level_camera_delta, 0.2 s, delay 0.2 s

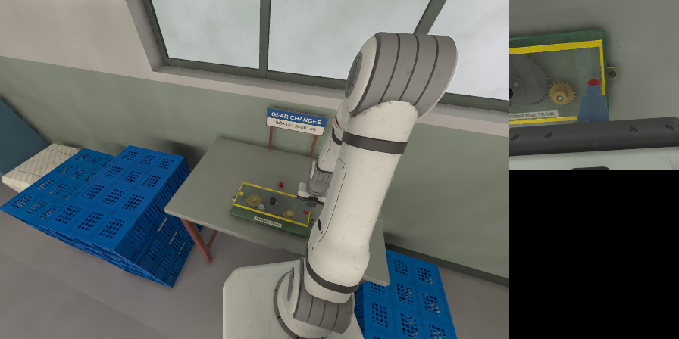R 216 668 396, 0 100 0, 95 0 -32, 0. Base. Camera 753, 0 74 67, 100 0 0

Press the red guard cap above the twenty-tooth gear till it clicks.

R500516500 B500500500
